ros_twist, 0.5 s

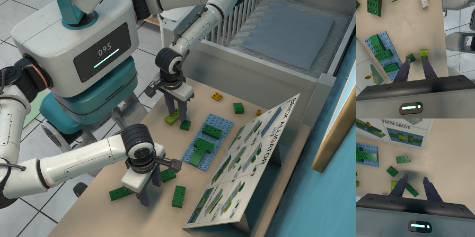R 460 -180 117, 1 0 -100, 21 -98 0, 54. L 316 107 72, 1 7 -100, -100 0 -1, 39. Base. Camera 799 -419 977, -41 45 -79, 77 64 -4

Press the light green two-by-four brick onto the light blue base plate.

right_twist: {linear: {x: 0.000, y: 0.000, z: 0.000}, angular: {x: 0.00, y: 0.00, z: 0.00}}
right_gripper: {position: 0.054}
left_twist: {linear: {x: -0.058, y: 0.026, z: -0.027}, angular: {x: -0.13, y: 0.01, z: -0.14}}
left_gripper: {position: 0.039}
cmd_vel: {linear: {x: 0.000, y: 0.000}, angular: {z: 0.000}}
